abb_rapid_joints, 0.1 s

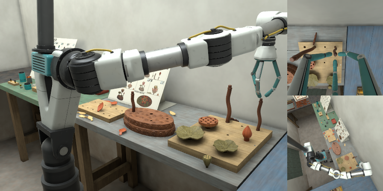R joints 109 41 -92 34 -90 100 -71, 722 -445 196, 0 0 -100, -43 -90 0, 24, tips 0 -18 200, 16 9 199, -16 9 199. Torso joints 247. Base. Camera -327 -885 543, 63 71 -31, 74 -67 -4
MoveAbsJ [108.7,41.1,-92.2,34.3,-89.9,99.5,-71.2], vmax, fine, tool0;
g_MoveTo 23.5;
Set_thumb [0.0,-18.4,199.5];
Set_index [15.5,9.0,199.0];
Set_middle [-15.8,8.9,199.2];
Set_torso [246.7];
Set_base [0.0,0.0,0.0];

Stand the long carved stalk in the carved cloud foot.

MoveAbsJ [107.7,41.9,-92.1,35.7,-89.8,98.6,-70.6], vmax, fine, tool0;
Set_thumb [0.0,-18.3,199.6];
Set_index [14.7,8.3,198.9];
Set_middle [-15.2,8.8,199.2];
